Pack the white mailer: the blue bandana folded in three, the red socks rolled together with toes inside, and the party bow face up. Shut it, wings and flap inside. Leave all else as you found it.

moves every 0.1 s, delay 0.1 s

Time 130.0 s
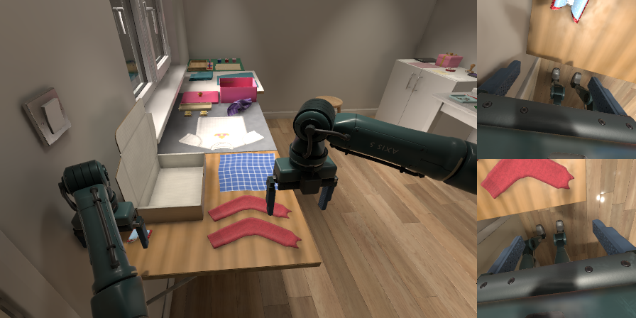C535 R530597343500600501599500514110e596551307 L427625336500600500599500513110e461598276 E493535

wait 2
B500498502
B500497503
B501495505
B501493506
B501491508
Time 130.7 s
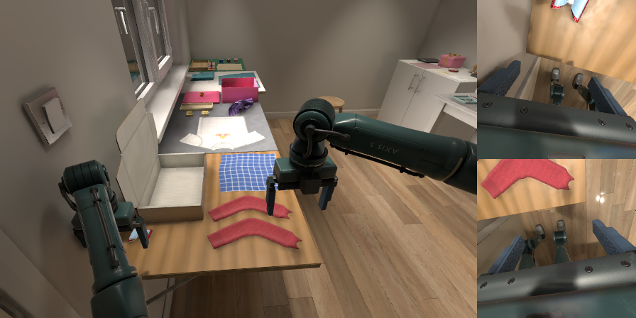C535 R530597343500600501599500514110e596551307 L427625336500600500599500513110e461598276 E493535

B502490510
B502489512
B502487513
B502485514
B503484515
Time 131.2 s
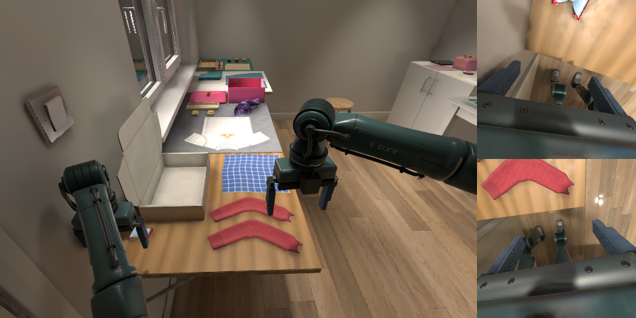C535 R530597343500600501599500514110e596551307 L427625336500600500599500513110e461598276 E493535

B503482517
B503481519
B503479521
B503478522
B504476523
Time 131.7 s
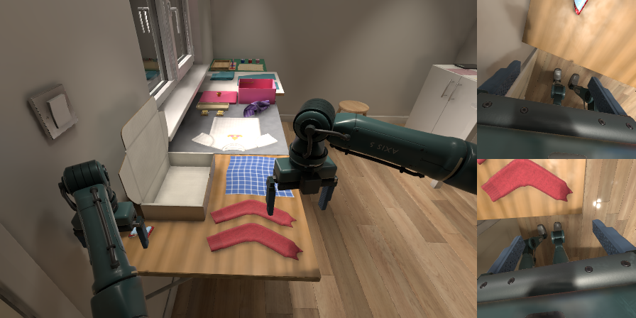C535 R530597343500600501599500514110e596551307 L427625336500600500599500513110e461598276 E493535

B504475524
B504474526
B505473527
B505471528
B505470529
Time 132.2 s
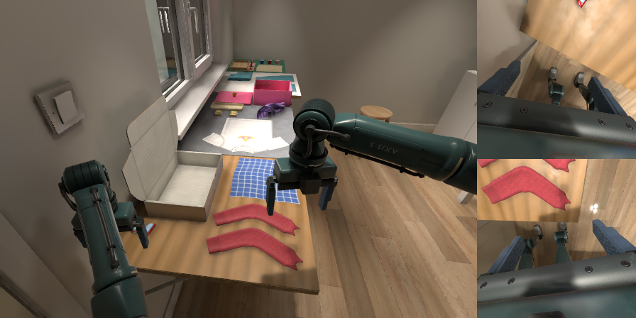C535 R530597343500600501599500514110e596551307 L427625336500600500599500513110e461598276 E493535

B505469530
B505468532
B506467533
B506466533
B506465534
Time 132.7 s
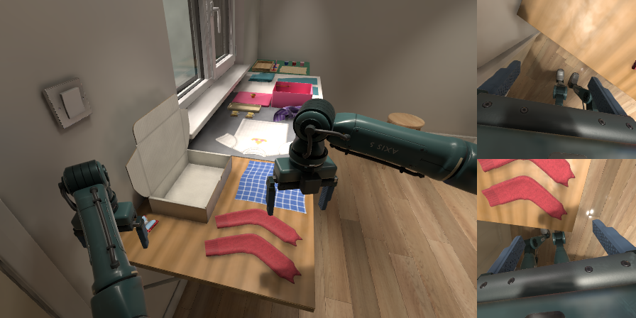C535 R530597343500600501599500514110e596551307 L427625336500600500599500513110e461598276 E493535

B506464535
B506463536
B507462537
B507462537
B507461538
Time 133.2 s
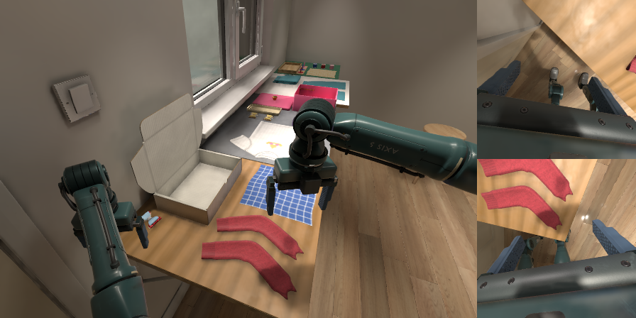C535 R530597343500600501599500514110e596551307 L427625336500600500599500513110e461598276 E493535

B507461538
B507461539
B507460540
B507460540
B507459540
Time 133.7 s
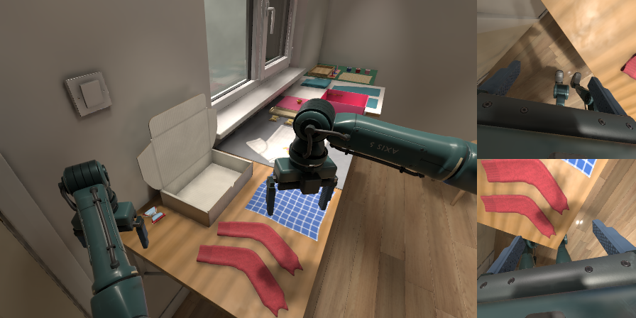C535 R530597343500600501599500514110e596551307 L427625336500600500599500513110e461598276 E493535

B507459540
B507459540
B507458541
B507458540
B508458541
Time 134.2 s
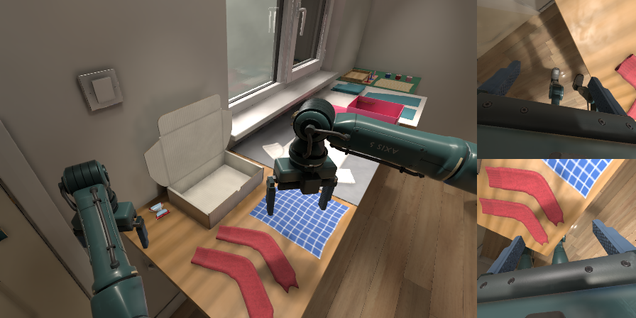C535 R530597343500600501599500514110e596551307 L427625336500600500599500513110e461598276 E493535

B508458541
B507459540
B507459540
B507459540
B507460540
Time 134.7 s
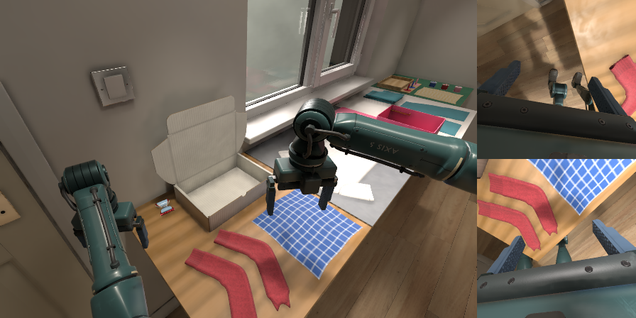C535 R530597343500600501599500514110e596551307 L427625336500600500599500513110e461598276 E493535

B507460539
B507460539
B507461539
B507462537
B507463536
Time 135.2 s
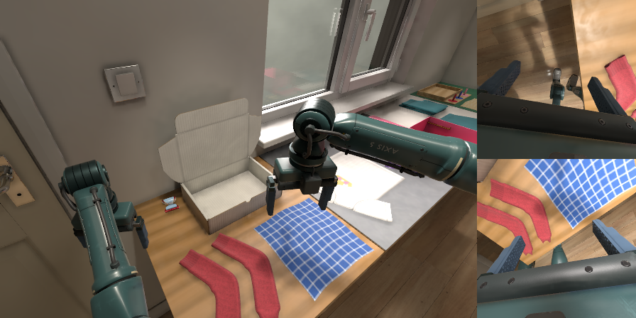C535 R530597343500600501599500514110e596551307 L427625336500600500599500513110e461598276 E492535

B507463536
B506464535
B506465535
B506466534
B506466533
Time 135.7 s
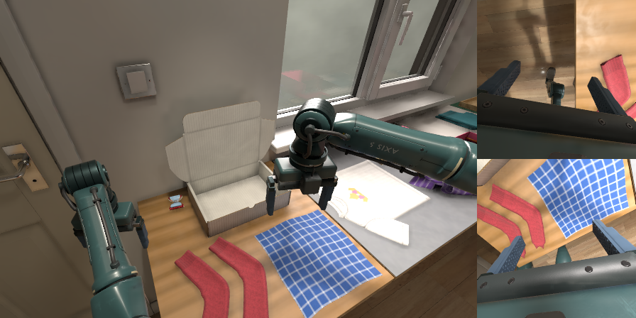C535 R530597343500600501599500514110e596551307 L427625336500600500599500513110e461598276 E493535

B505467531
B505469531
B505471529
B505471528
B504472527
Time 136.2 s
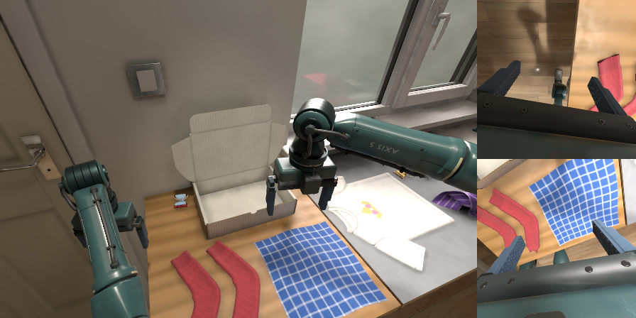C535 R530597343500600501599500514110e596551307 L427625336500600500599500513110e462598276 E493535

B504474526
B504475525
B504476523
B504477522
B503479520
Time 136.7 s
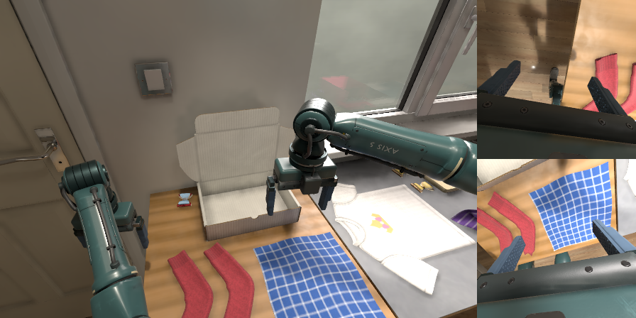C535 R530597343500600501599500514110e596551307 L427625336500600500599500513110e461598276 E493535

B503481519
B503483517
B503484516
B502485514
B502486513
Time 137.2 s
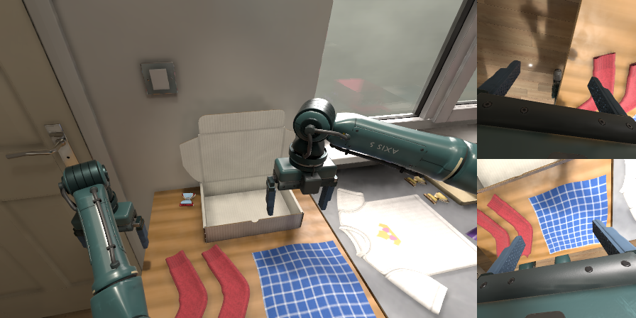C535 R530597343500600501599500514110e596551307 L427625336500600500599500513110e461598276 E493535

B502488511
B501490510
B501492508
B501494507
B501495505
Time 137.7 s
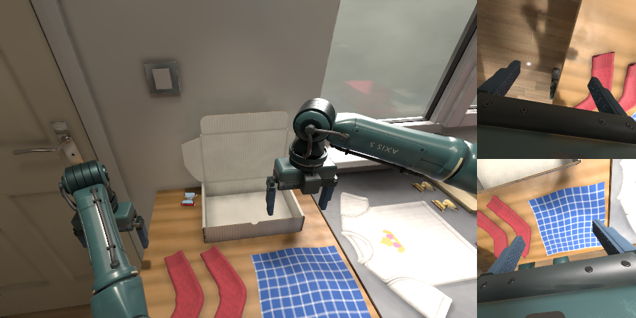C535 R530597343500600501599500514110e596551307 L427625336500600500599500513110e461598276 E493535

B500497503
B500498502
B501497501
B502493500
B504486499
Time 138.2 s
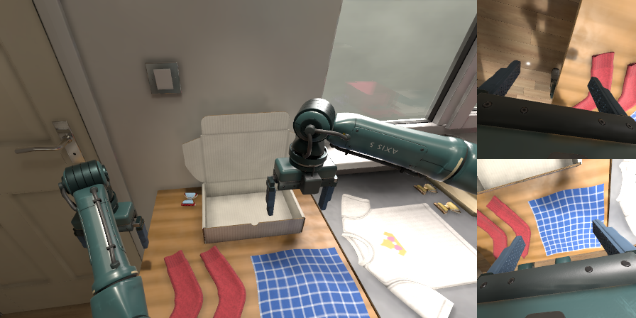C535 R530597343500600501599500514110e597551307 L427625336500600500599500513110e462598276 E493535

B506479500
B508472500
B509469500
B510467500
B510466500
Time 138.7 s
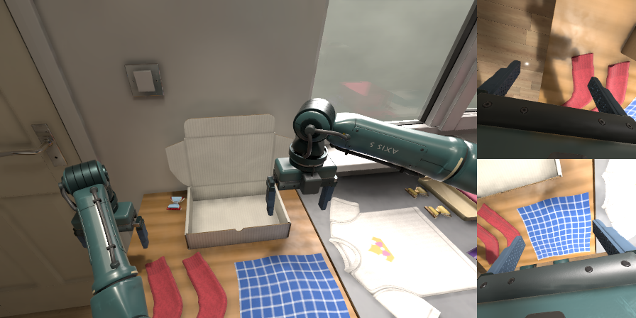C535 R530597343500600501599500514110e596551307 L427625336500600500599500513110e461598276 E493535

B510467500
B509471500
B508475500
B505481500
B503487500
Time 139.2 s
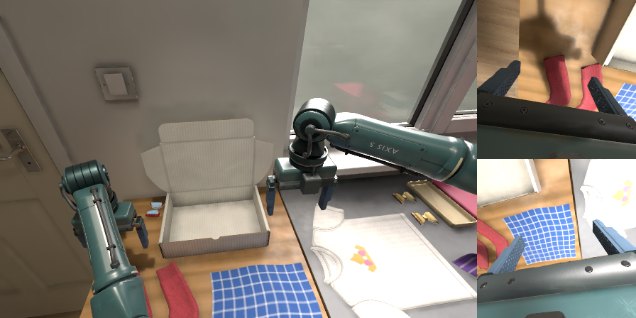C535 R530597343500600501599500514110e596551307 L427625336500600500599500513110e461598275 E492535

hold
hold
hold
hold
hold
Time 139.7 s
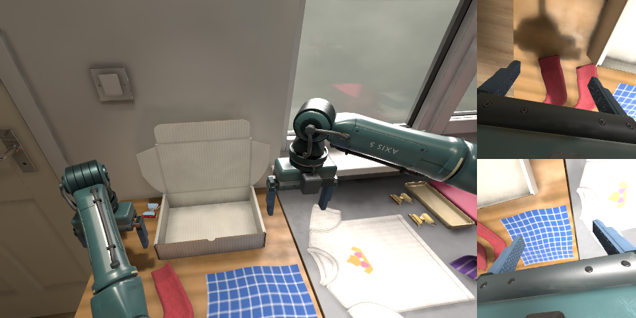C535 R530597343500600501599500514110e596551307 L427625336500600500599500513110e461598276 E493535

E501501
E507516
E517540
E526563
E529569
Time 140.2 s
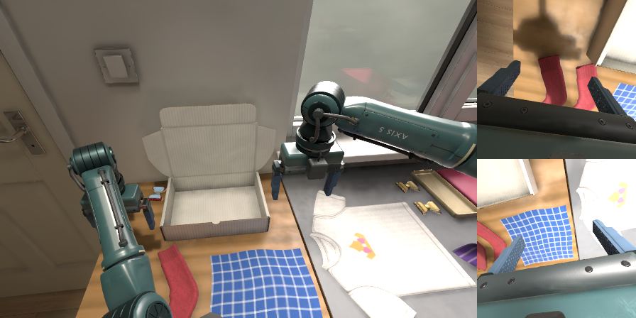C542 R536595342500600501600500508110e600549303 L433622341500600500600500507110e464596279 E496543

E522552
hold
hold
hold
hold
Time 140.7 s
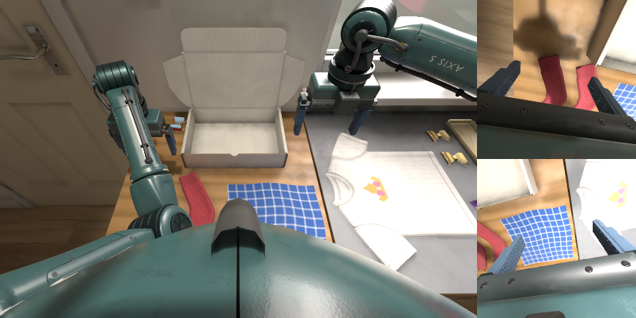C553 R545591341500600501600500501110e606545297 L442619348500600500600500500110e468592284 E500553

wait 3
R499500500
R497500499499500502500
R493501497499501505500
R489501495498502508500e502500498
R484501494497502511500e505499496
R480500493497503513500e505498496
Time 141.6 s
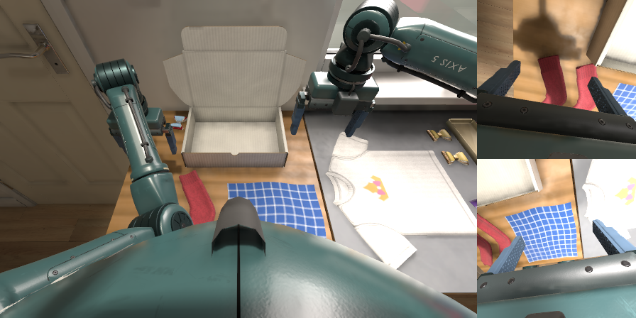C553 R541592340492600498600508499110e607546297 L442619348500600500600500500110e468592284 E500553

R475498491496504516500e504502496
R472495490495505518500e505502495
R469492490494507521500e506501494
R468487490492509523500e507502493
R466481491491511526500e508501492
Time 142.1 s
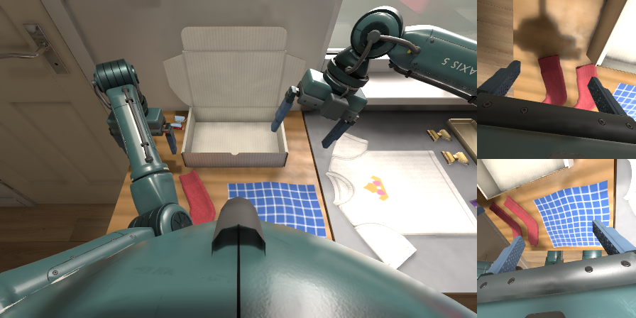C553 R526589335459591492591540487110e609546294 L442619348500600500600500500110e468592284 E500553

R466476494490513527500e508500492
R468470498488516528500e508502491
R471465502486518529500e509501490
R476460508485521530500e509502489
R482456516483524530500e509502489
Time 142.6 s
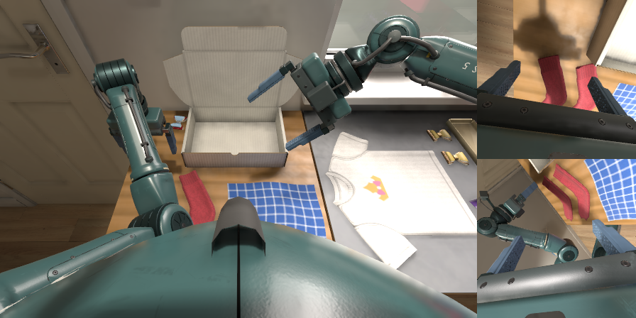C553 R510574333418557493553571453110e614547289 L442619348500600500600500500110e468592284 E500553

R489456523481526530500e508501490
R496457530477528530500e508501490
R504461536474529529500e506501492
R512467539471529528500e505501493
R517474541467530529500e503502495
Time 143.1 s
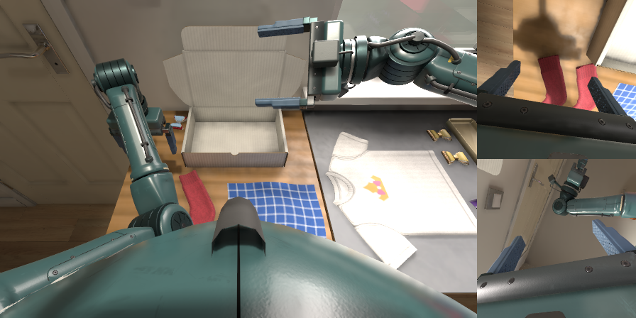C553 R507551348404511527482552417110e618547284 L442619348500600500600500500110e468592284 E500553

R521483541464529529500
R523494539461529529500
R523505534458528529500
R522516527456526528500e497500504
R520526519456525526500
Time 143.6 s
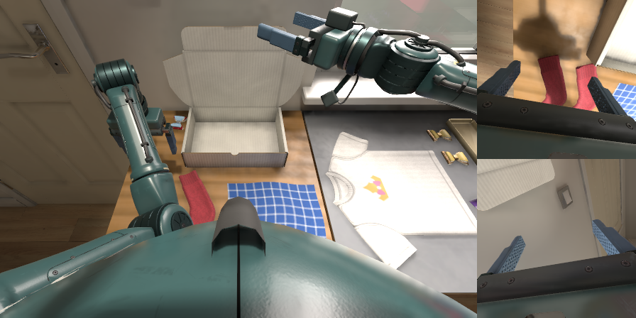C553 R518547368429502571433468433110e618547284 L442619348500600500600500500110e468592284 E500553

R519536511455526525500
R517542501456526523500
R517548491457526519500
R517549481458525515500
R517550472459524512500e498498503
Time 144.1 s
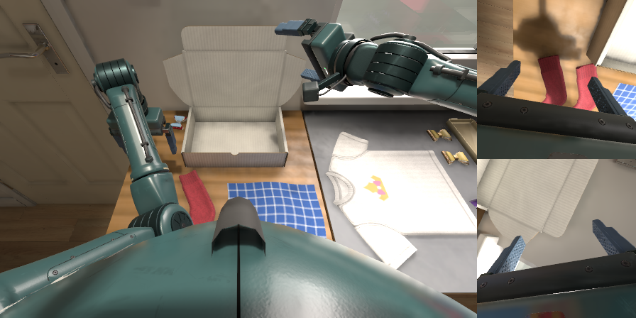C553 R528568369459543580446417516110e615549287 L442619348500600500600500500110e468592284 E500553

R517546465462523508500
R517542460464522504500
R516536456466520501500
R515531454469519499500
R515524454472517497500
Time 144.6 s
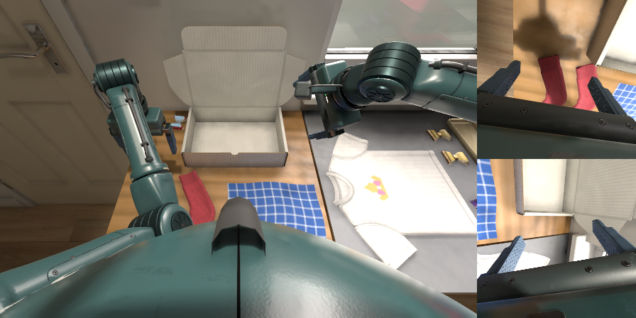C553 R537591349480585549475447581110e615549287 L442619348500600500600500500110e468592284 E500553

R514518456475514496500
R514512460478512495500
R513509464480510495500
R510505470484508495500
R508503475487506496500
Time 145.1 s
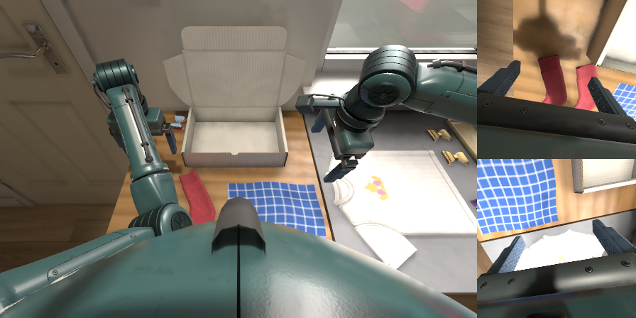C553 R544599327495599513495487599110e615549287 L442619348500600500600500500110e468592284 E500553

R507501481490504497500
R505501487494503497500
R502500493497502498500
hold
hold
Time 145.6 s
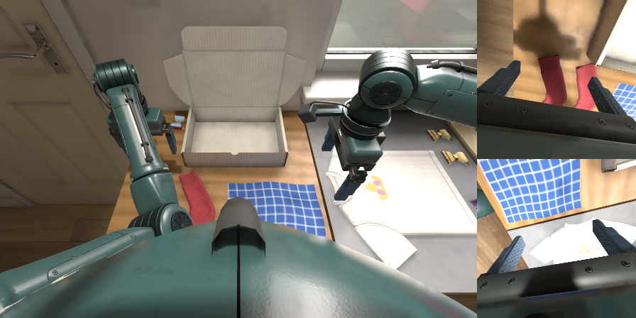C553 R547599320500600500501500600110e615549287 L442619348500600500600500500110e468592284 E500553

hold
hold
L501497503501501500500
L504493507503503501500
L507488511504504502500e498498503
L509483514506506502500e497498504
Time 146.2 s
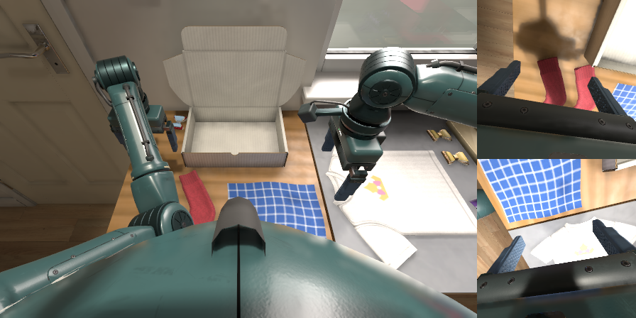C553 R547599320500600500501500600110e615549288 L443616351499600503600501496110e468592285 E500553

L511478517507508502500e496497505
L515474520509510503500e496496507
L519470521510512504500e496495507
L524466522511513505500e496495508
L528463522512515506500e495494509
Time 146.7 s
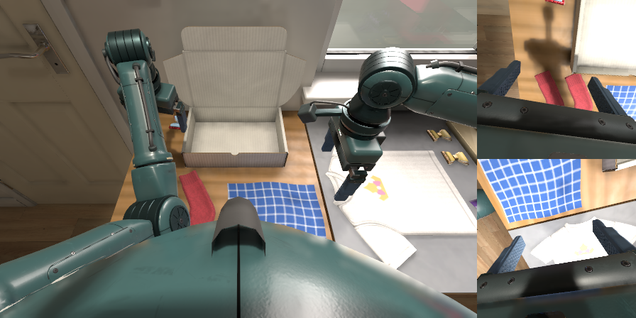C553 R547600320500600500501500600110e615549288 L452602362495598521597510478110e465590288 E500553

L532462520512517506500e495493510
L536461517512518507500e494492510
L541462513512520508500e494492510
L545463509512521509500e493491511
L548466504511522510500e493491511
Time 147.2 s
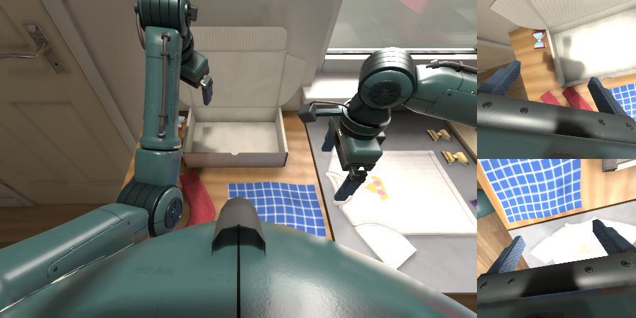C553 R547600320500600500501500600110e615549288 L473581370492589544581531451110e462585294 E500553

L549472499510523512500e493490511
L550478494509524513500e492490511
L549484490508524514500e491490511
L547491486507524515500e491489511
L547497483506524514500e488487512
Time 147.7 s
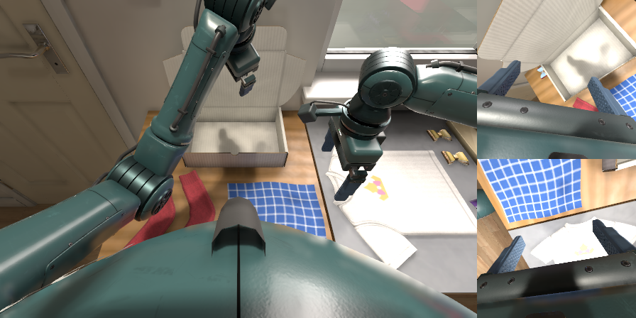C553 R547599320500600500501500600110e615549288 L499570366494579561543558430110e458579300 E500553

L546500480505525510500e483482515
L541504478502525506500e477478518
L533508475498523503500e475475518
L523513474494519501500e475474516
L515518472490516501500e474473514
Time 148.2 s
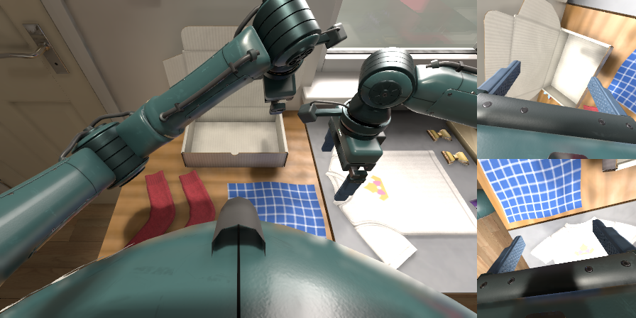C553 R547599320500600500501500600110e615549288 L518574354511578562504562422110e447567309 E500553

L505522471488513502500e475472512
L497524470486509503500e476472510
L490525469484506503500e477473508
L485525470483503503500e478474506
L481523472484501504500e479475504
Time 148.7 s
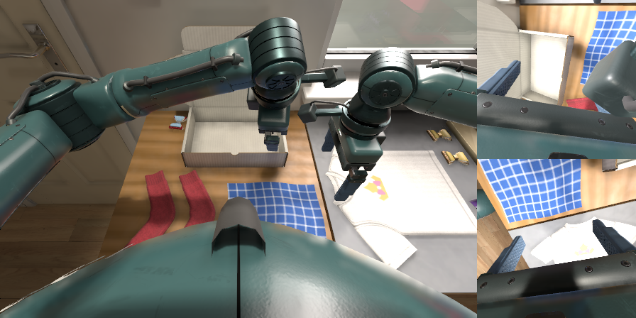C553 R547599320500600500501500600110e615549288 L516587338513591539488540409110e435553314 E500553

L478520474484499504500e482477502
L477518475484497504500e484479501
L477515478486495504500e485482500
L479511480487495504500e486485499
L481508482488495503500e489484499
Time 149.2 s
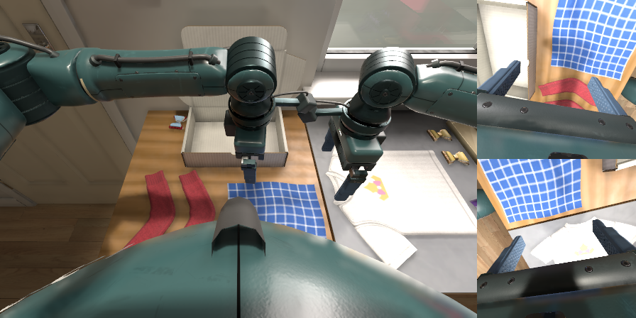C553 R547600320500600500501500600110e615549287 L504596325505599513491514401110e426543314 E500553

L483507485490495503500e491487499
L486506488492495503500e493492499
L490503490494496502500e494493499
L493502494496497501500e495496499
L496501497e499496500
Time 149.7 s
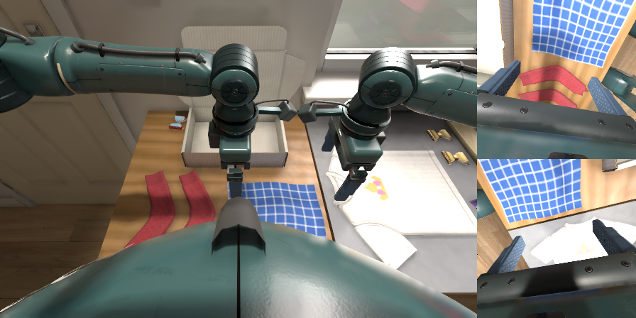C553 R547599320500600500501500600110e615549288 L497599319500600500499500400110e422538313 E500553

Le500499499
Re500501499
hold
hold
R501501501 L501500501
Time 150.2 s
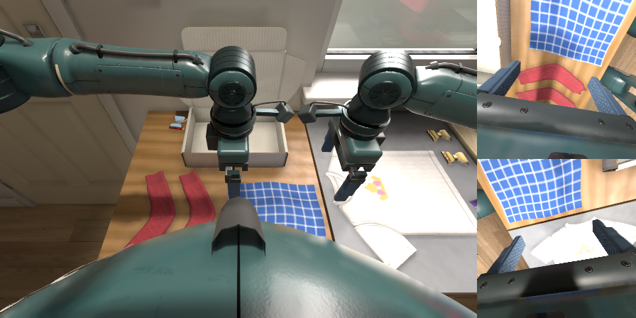C553 R547600320500600500501500600110e615550287 L497599319500600500499500400110e422538313 E500553

R500507500e500506500 L500507500e501505500
R500516500e500514500 L500516500e500513500
R500523500e500520500 L500522500e500520500
R500524500e500522500 L500524500e500522500
R500520500e500521500 L500521500e500521500
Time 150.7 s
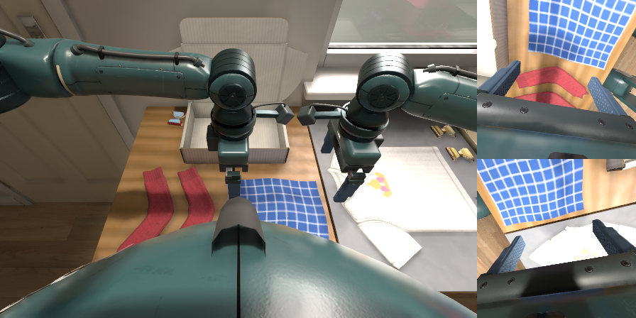C553 R547601320500600500501500600110e615550287 L497600319500600500499500400110e422538313 E500553

R500513500e500517500 L500514500e500517501
hold
R500501500
hold
hold
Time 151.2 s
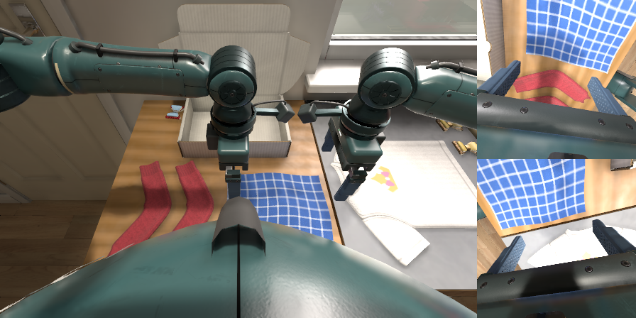C553 R547600320500600500501500600110e615550287 L497599319500600500499500400110e422538313 E500553

hold
R500509500500500500460 L501509500500500500460
R500517499500500500460 L501517500500501500460
R500521499500500500460 L501521501500501500460
R500520500500500500460 L501521501500501500460
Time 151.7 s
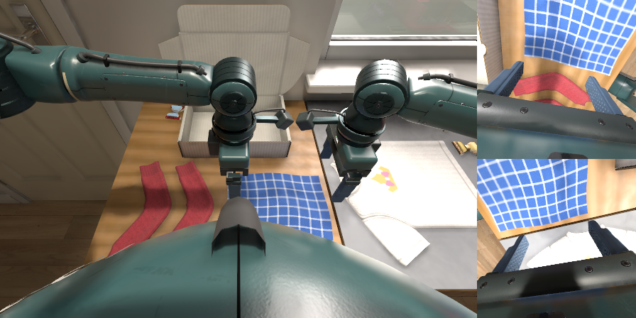C553 R547606320500600500501500600089e615552287 L497605319500600500499500400092e422541313 E500553

R500520499500501500460 L501521500500501500460
R500520499500501500460 L501521501500500500460
R499520499500500500465 L501521501500500500462
R499520499500500500500 L501521500
R500520499 L501521500500501500500
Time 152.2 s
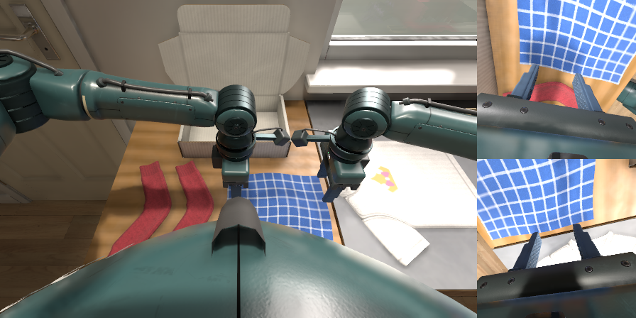C553 R546617319500600500502500600044e614557286 L498617319500600500498500400047e424548313 E500553

R500520499 L501520501
R500520500 L501520501
R500519500 L500519500
R500517500500501500500 L500517500501501500500
R500515499 L501516500e503505500
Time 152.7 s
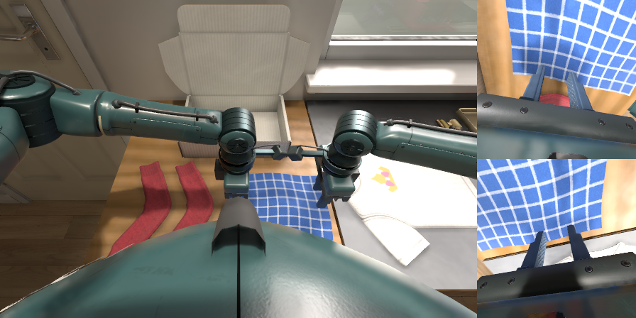C553 R546627319500600500502500600036e613561285 L498627319500600500496500400036e425553312 E500553

R500514499 L500516500500500500500
R500513500 L500513501
R500508500 L500508500
R500503500 L500503500
hold
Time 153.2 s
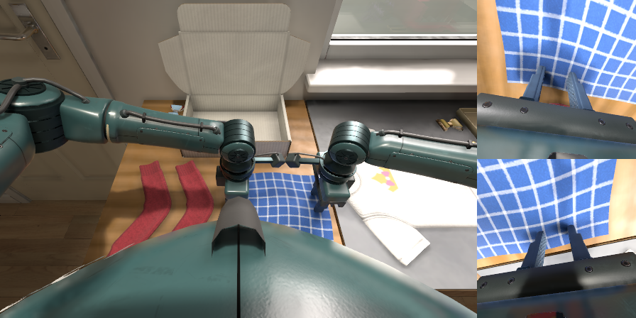C553 R546631319500600500503500600036e612563285 L498631320500600500496500400036e426555312 E500553

hold
R500503500499500500490 L500503500500500501490
R500504500499500500490 L500504500500500501490
R500505500499500500490 L500504500499500500490
R500504499499500500490e501498501 L499504500499500499490
R500504498499500501490 L499504499500500499490
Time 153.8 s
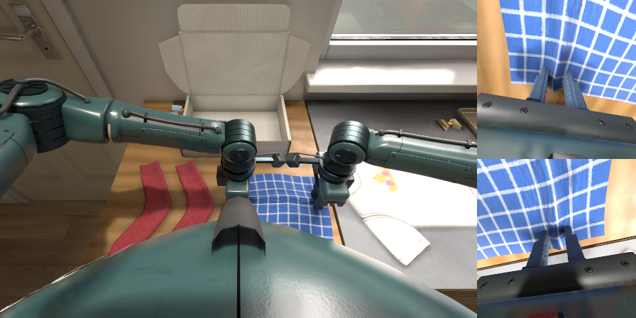C553 R546631320500600501503499600017e612562285 L498631320500600500496500400017e427555312 E500553

R501504498499500501492 L499504499500500500491
R501504498499500500492 L500504499499500500492
hold
R501504499499500500495 L500504500500500500495
hold
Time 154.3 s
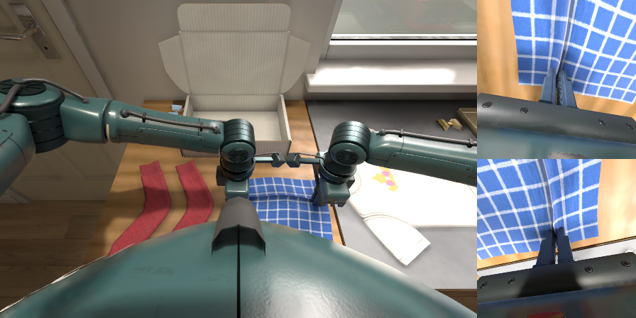C553 R546631319500600501503499600002e612562285 L498631320500600500496500400002e426555312 E500553

hold
R501487499 L499487499499500500500
R500470499 L499470499
R499458501 L500458501
R498458501 L498457501
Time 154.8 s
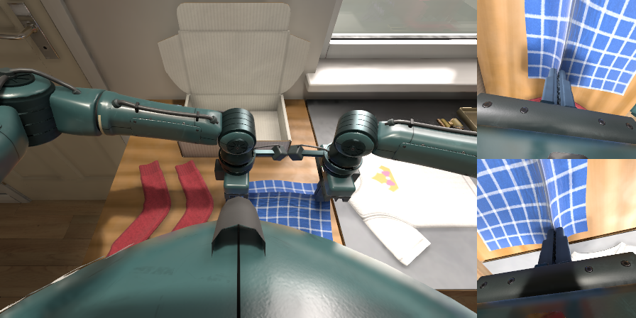C553 R546621319500600500503500600002e614558285 L498621320500600500496500400002e425550313 E500553

R495457505 L495457504e492474502
R491459508501499500500 L491459506501500500500e488475500
R484459511 L485459511502499500500e485475498
R479458515502499500500e482485523 L479458515502499500500
R475458519502499500500e477482526 L474458518502499500500
